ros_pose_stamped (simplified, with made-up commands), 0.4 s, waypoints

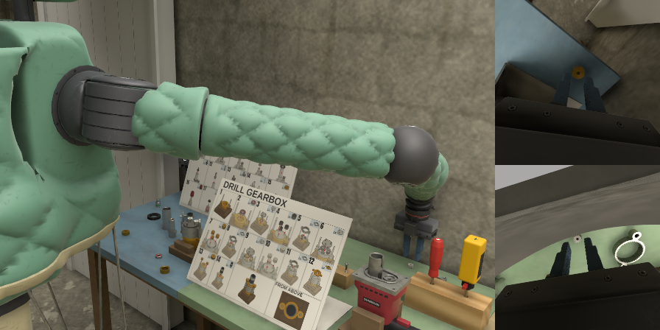R 834 -604 45, 0 0 -100, -13 -99 0, 25. L 912 313 50, 0 0 -100, 96 28 0, 25. Base. Camera -545 -954 762, 78 53 -32, 57 -82 1
right_pose: {position: {x: 0.8335, y: -0.6043, z: 0.0448}, orientation: {x: -0.998, y: 0.065, z: 0.001, w: 0.001}}
right_gripper: {position: 0.0247}
left_pose: {position: {x: 0.9119, y: 0.3129, z: 0.0496}, orientation: {x: -0.599, y: -0.801, z: -0.001, w: 0.001}}
left_gripper: {position: 0.0245}
base: {forward: 0.0000, left: 0.0000, turn_left: 0.000}

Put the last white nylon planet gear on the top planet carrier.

right_pose: {position: {x: 0.8335, y: -0.6036, z: 0.0149}, orientation: {x: -0.998, y: 0.065, z: 0.000, w: -0.002}}
right_gripper: {position: 0.0307}
left_pose: {position: {x: 0.9123, y: 0.3127, z: 0.0492}, orientation: {x: -0.599, y: -0.801, z: -0.001, w: 0.001}}
base: {forward: -0.0001, left: 0.0000, turn_left: 0.000}
